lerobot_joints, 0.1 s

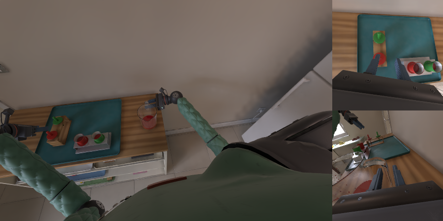R joints 3 20 -10 98 90 -63 108, 698 -140 90, 31 92 -25, 95 -32 -3, 28. L joints 12 2 27 115 25 -105 134, 693 428 193, 48 -27 -83, -49 -87 0, 42. Torso joints 916. Base. Camera 126 -30 824, 53 -24 -82, -41 -91 0
{"right_j1.pos": 3.4, "right_j2.pos": 19.8, "right_j3.pos": -9.6, "right_j4.pos": 97.8, "right_j5.pos": 89.7, "right_j6.pos": -63.1, "right_j7.pos": 107.7, "right_grip.pos": 26, "left_j1.pos": 12.3, "left_j2.pos": 1.6, "left_j3.pos": 27.4, "left_j4.pos": 114.7, "left_j5.pos": 24.7, "left_j6.pos": -105.1, "left_j7.pos": 133.8, "left_grip.pos": 39, "t1.pos": 915.7, "forward.pos": 0.0, "left.pos": 0.0, "turn_left.pos": 0.0}

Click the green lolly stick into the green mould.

{"right_j1.pos": 3.4, "right_j2.pos": 19.8, "right_j3.pos": -9.6, "right_j4.pos": 97.7, "right_j5.pos": 89.7, "right_j6.pos": -63.1, "right_j7.pos": 107.7, "right_grip.pos": 26, "left_j1.pos": 14.9, "left_j2.pos": -0.4, "left_j3.pos": 26.3, "left_j4.pos": 111.8, "left_j5.pos": 18.5, "left_j6.pos": -101.0, "left_j7.pos": 138.5, "left_grip.pos": 39, "t1.pos": 915.7, "forward.pos": 0.1, "left.pos": 0.2, "turn_left.pos": 0.0}
